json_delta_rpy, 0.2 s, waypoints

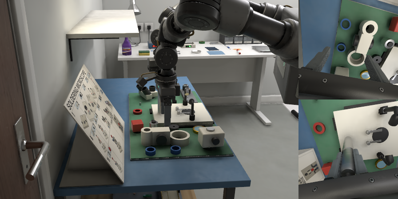R 582 -25 935, 0 0 -100, -91 -42 0, 24. L 506 234 922, 0 -1 -100, 34 -94 0, 81. Camera 304 1162 1360, 25 -89 -37, -96 -27 -1

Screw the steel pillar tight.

{"right": {"position": {"x": 0.6, "y": -0.7, "z": -0.2}, "rotation": {"roll": 0.0, "pitch": 0.0, "yaw": -30.5}, "grip": 0.12}, "left": {"position": {"x": -0.2, "y": -0.1, "z": 0.2}}}
